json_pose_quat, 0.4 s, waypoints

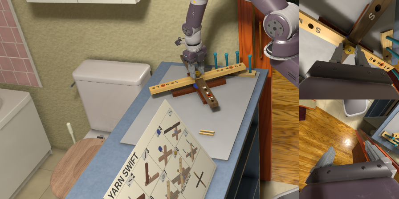R 318 -145 311, 0 0 -100, 0 100 0, 94. L 426 383 94, 0 0 -100, 30 -95 1, 38. Base. Camera -1062 898 1078, 81 -15 -57, -29 -94 -16
{"right": {"position": [0.318, -0.145, 0.311], "rotation": [0.001, 0.000, -1.000, 0.001], "gripper": 0.094}, "left": {"position": [0.426, 0.383, 0.094], "rotation": [0.002, 0.988, 0.152, 0.001], "gripper": 0.038}, "base": [0.000, 0.000, 0.000]}

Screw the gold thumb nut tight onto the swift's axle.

{"left": {"position": [0.427, 0.383, 0.095], "rotation": [0.002, 0.989, 0.150, 0.001], "gripper": 0.000}}
